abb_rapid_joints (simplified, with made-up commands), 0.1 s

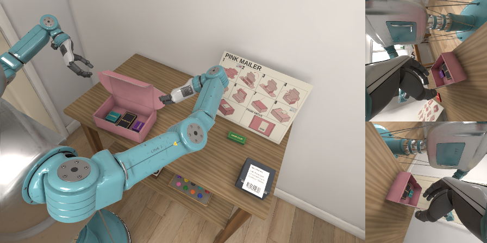R joints 77 25 -50 42 112 -104 -153, 571 -164 208, 30 67 -68, -91 41 0, 44, tips 15 17 124, 21 76 126, 4 76 126. L joints 56 35 -23 72 103 -104 -135, 525 220 209, 41 -61 -68, 83 56 0, 44, tips 15 -18 124, 21 -76 125, 4 -77 125. Torso joints 320. Base. Camera -12 -475 841, 60 25 -76, 47 -88 8
T_ROB_R: MoveAbsJ [76.8,24.8,-50.1,41.8,112.3,-104.1,-153.2], v10, fine, tool0;
T_ROB_R: g_MoveTo 43.8;
T_ROB_R: Set_thumb [15.2,17.1,124.4];
T_ROB_R: Set_index [21.0,76.0,125.5];
T_ROB_R: Set_middle [4.1,75.8,125.7];
T_ROB_L: MoveAbsJ [55.7,35.1,-23.1,72.1,103.1,-104.3,-135.3], v10, fine, tool0;
T_ROB_L: g_MoveTo 43.8;
T_ROB_L: Set_thumb [14.8,-17.7,124.3];
T_ROB_L: Set_index [20.7,-76.5,125.0];
T_ROB_L: Set_middle [4.2,-76.7,125.1];
Set_torso [320.4];
Set_base [0.0,0.0,0.0];

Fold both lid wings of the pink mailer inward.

T_ROB_R: MoveAbsJ [75.1,21.5,-50.4,40.0,110.7,-100.6,-154.1], v300, fine, tool0;
T_ROB_R: g_MoveTo 32.3;
T_ROB_R: Set_thumb [15.2,23.1,124.4];
T_ROB_R: Set_index [21.0,71.1,125.5];
T_ROB_R: Set_middle [4.1,69.9,125.7];
T_ROB_L: MoveAbsJ [55.8,31.6,-25.0,68.5,100.2,-102.0,-137.9], v300, fine, tool0;
T_ROB_L: g_MoveTo 33.4;
T_ROB_L: Set_thumb [14.8,-23.7,124.3];
T_ROB_L: Set_index [20.7,-72.5,125.0];
T_ROB_L: Set_middle [4.2,-71.7,125.1];
